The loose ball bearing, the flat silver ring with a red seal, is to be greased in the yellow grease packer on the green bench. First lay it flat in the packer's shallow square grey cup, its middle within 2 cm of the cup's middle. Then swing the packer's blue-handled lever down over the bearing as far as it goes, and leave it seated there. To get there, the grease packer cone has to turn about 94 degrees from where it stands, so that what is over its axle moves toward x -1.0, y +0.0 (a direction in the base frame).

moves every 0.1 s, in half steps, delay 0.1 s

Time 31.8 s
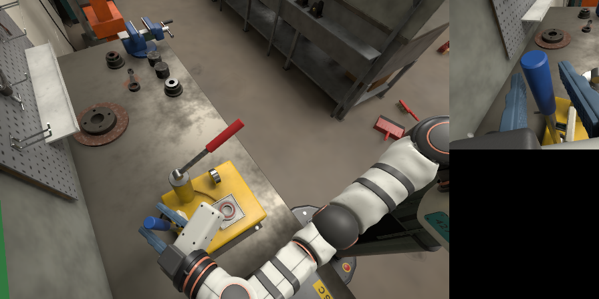C561 R463609267422529556553484583028e561613268

R502500496500500500500
hold
R506498497
R510498503498502500500
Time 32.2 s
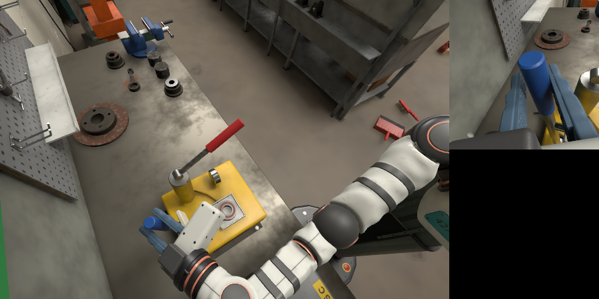C561 R463609267422529556554484583027e560613268

R513496507496504502500
R515494511
R522492516494506505500
R530492521489512507500
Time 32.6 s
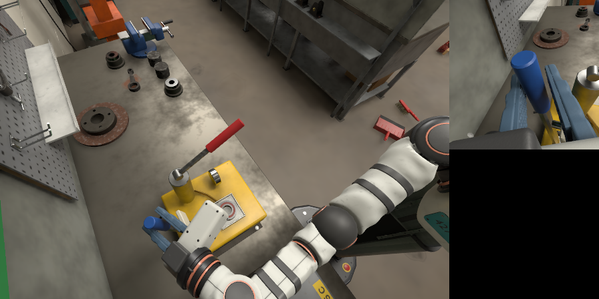C561 R466608269423529557555487582026e562616269

R543494530481518510500
R558496538473522515500
R566500542468526519500
R569506543464528520500
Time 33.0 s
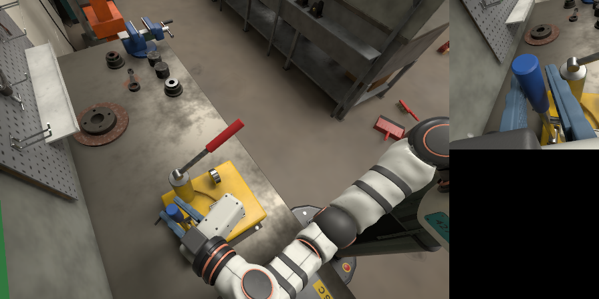C561 R476607276428532562567506574026e566624270

R569512543464528520500
R566516540464528522500
R564522538464526522500
R562528536464526520500
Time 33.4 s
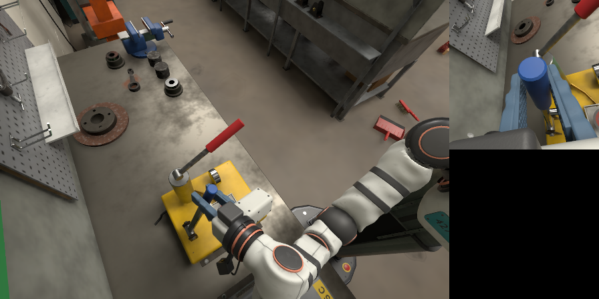C561 R490611286435539565576536553026e573632272

R560532536462526520500
R556536535462524520500
R553540531462524520500
R551544529460524520500
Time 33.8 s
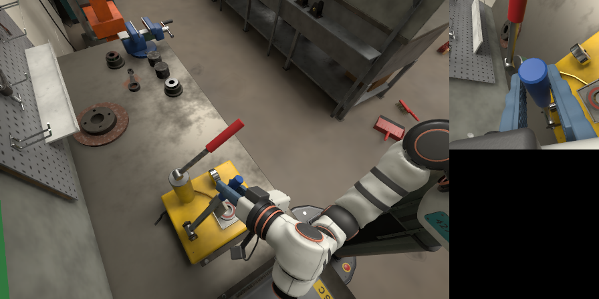C561 R503618294440549564576560525027e580640277

R549550527460524518500
R545554526459522516500
R543558524459522516500
R540564522462524518500
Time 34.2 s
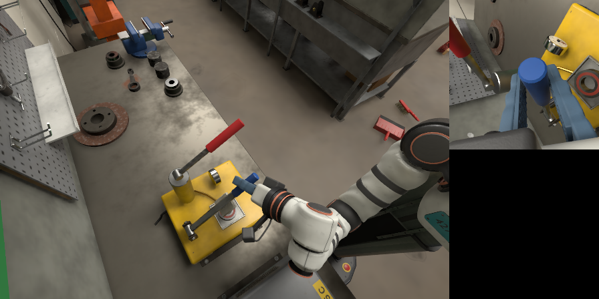C561 R513630300443559556567573491027e588647284

R536570521464524518500
R534574517465524515500
R527572513471524513500
R521564510477520510500
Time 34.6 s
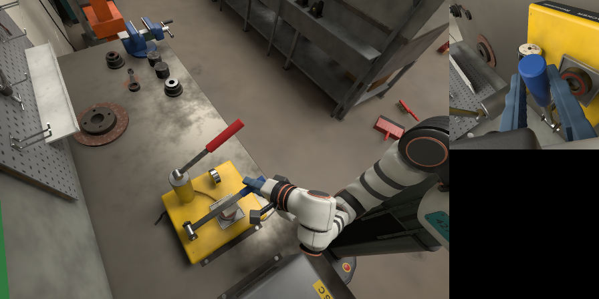C561 R520646305444567549553575459027e601653294

R515554507481516508500
R510544503484512506500
R506534501488510503500
R504526500490508501500
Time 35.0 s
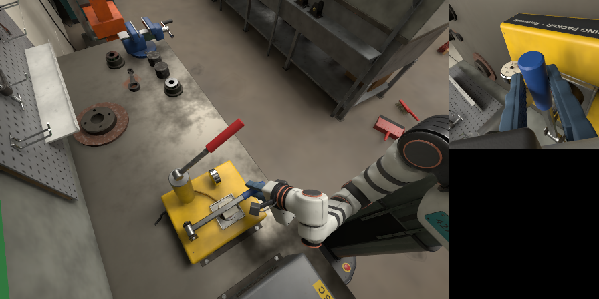C561 R523658306446570547542571443027e606654300

R504522500492504501500
R502518500494504503500
R502514500496504502500
R502512498496502500500
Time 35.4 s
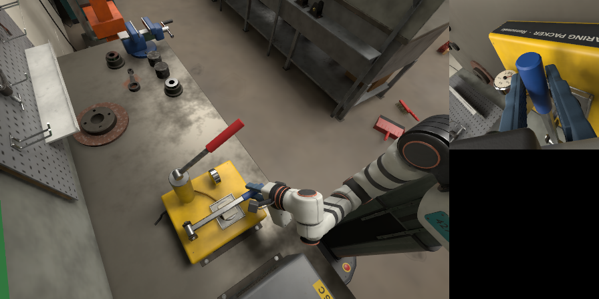C561 R523663307447572545538568437026e608654302

R502510498
hold
hold
hold
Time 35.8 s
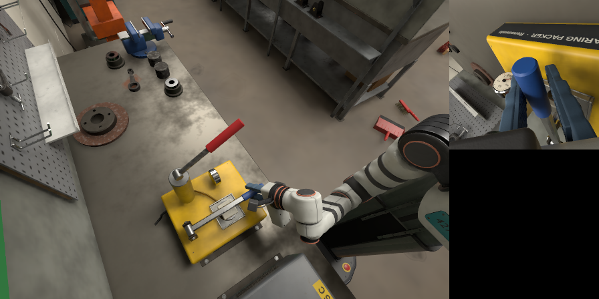C561 R523664307446572545538567437026e608654303

R501498488498498502520
R498486478496496504500
R496466458491490507500
R495448446489486507500
R494432460487488507500
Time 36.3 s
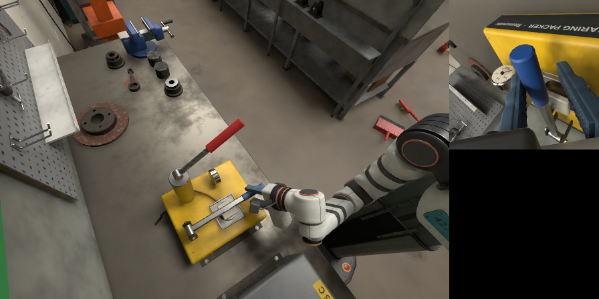C561 R522660303443572540538566436047e609654298

R494418480486492505500
R497416494489494507500
R500422500493498509500
R504440502497500506500
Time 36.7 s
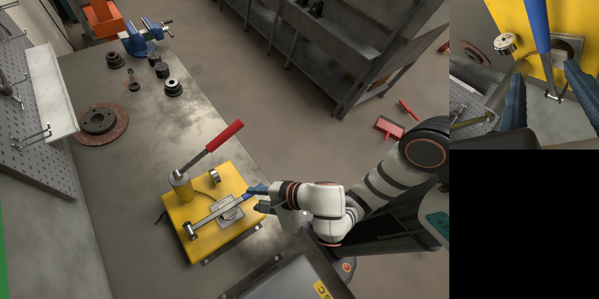C561 R521641297436572527540562432046e599651289

R506460499498500504500
R504480500
R502494500500500502500
hold
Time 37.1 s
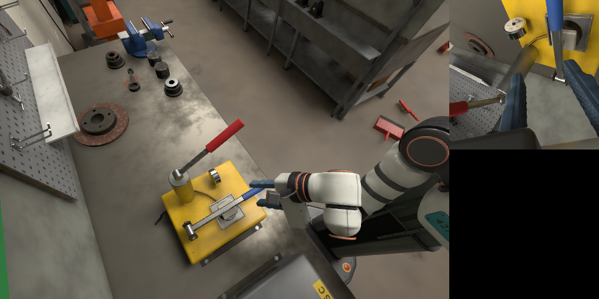C561 R522634298434570526538562431046e595650287

hold
hold
hold
R500500496
hold
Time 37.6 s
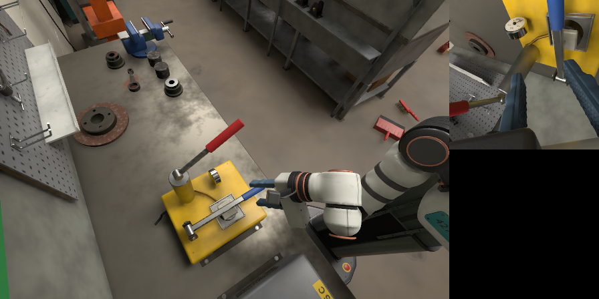C561 R522634298433570526538562431046e596650287

hold
hold
R502500498500500500540
R502500498500500500540
R502500498500500500540
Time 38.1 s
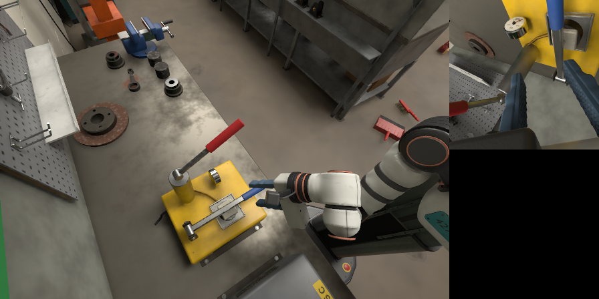C561 R521634297434570526538562431046e596650287

R502498498500500500540
R502498498500500500530
hold
hold
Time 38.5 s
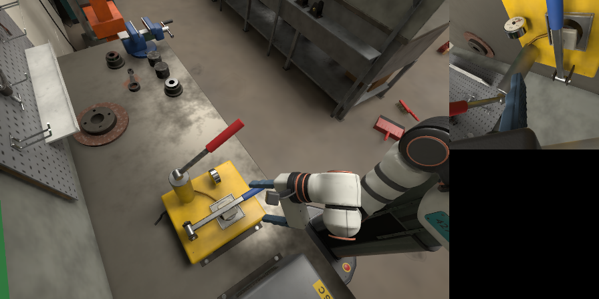C561 R521634297434570526538562431096e595650287

R502500500
hold
hold
hold
hold
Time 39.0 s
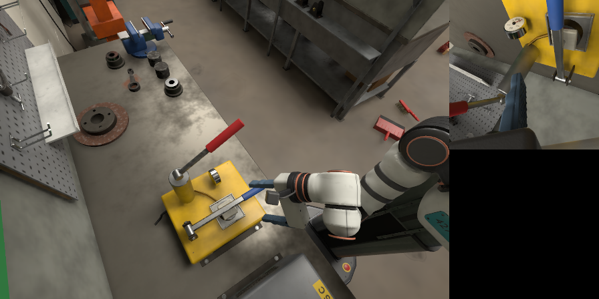C561 R521634297434570526538562431096e595650287

hold
hold
hold
hold
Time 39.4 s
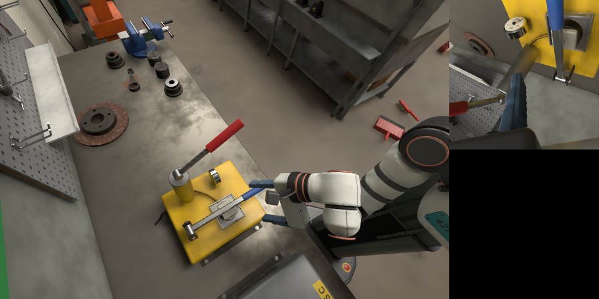C561 R521634297434570526538562431096e595650287

hold
hold
hold
hold
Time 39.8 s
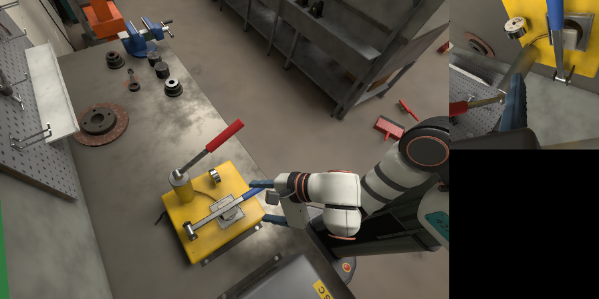C561 R521634297434570526538562431096e595650287

done
